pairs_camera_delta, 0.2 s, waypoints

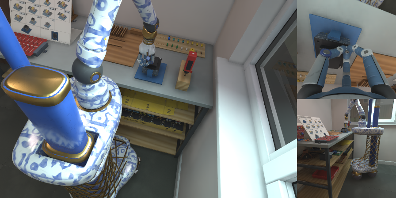R -21 -204 1030, -13 59 80, -87 -45 19, 1, tips 0 -8 146, 9 5 147, -6 3 145. Base. Camera 1628, 10 -62 -78

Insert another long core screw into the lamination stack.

position x=+0 y=+1 z=+1 rotation rx=+0.1 ry=+0.0 rz=+0.0 grip=-1 thumb thumb_x=+0 thumb_y=+2 thumb_z=-1 index index_x=-3 index_y=-2 index_z=-2 middle middle_x=+2 middle_y=-2 middle_z=-1 | base forward=+0 left=+0 turn_left=+0.0
